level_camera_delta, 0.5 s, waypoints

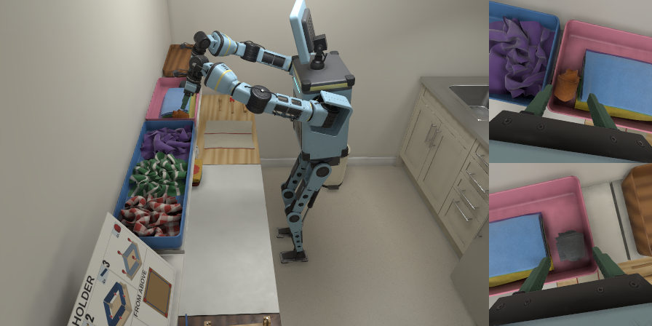R -286 843 1844, -38 92 6, -4 -8 100, 80. L -272 834 1501, -39 92 -8, -5 7 100, 66. Base. Camera 1348, 1 62 78, 100 -2 0

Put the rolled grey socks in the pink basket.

R505481497494500503506 L505486503503500503511 B500500500
